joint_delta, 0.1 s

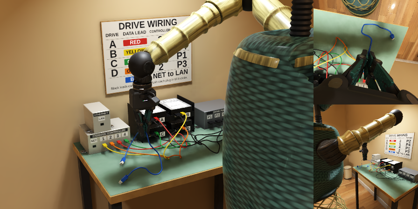R joints 119 14 65 116 -73 -64 -75, 568 115 146, 5 -1 -100, 22 98 1, 3. Torso joints 596. Base. Camera -493 692 619, 82 -49 -30, -52 -85 -3

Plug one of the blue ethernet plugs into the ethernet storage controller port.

R488512479522469519488497
